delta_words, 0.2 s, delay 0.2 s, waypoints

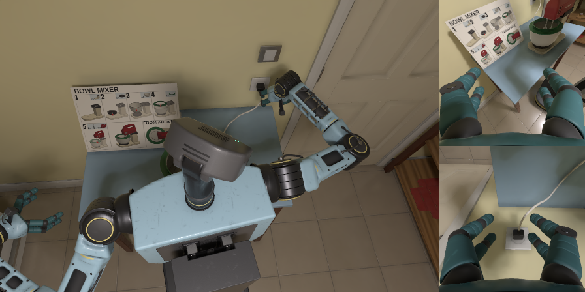R 260 1018 791, -4 92 38, -99 1 -12, 57, tips 19 -37 131, 19 36 131, -19 36 131, -19 -36 131. L -513 970 309, 49 51 71, 77 13 -62, 100, tips 19 58 131, 19 -58 131, -19 -58 131, -19 58 131. Base. Camera 1244, 3 87 49, 100 -4 0

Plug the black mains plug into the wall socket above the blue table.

done
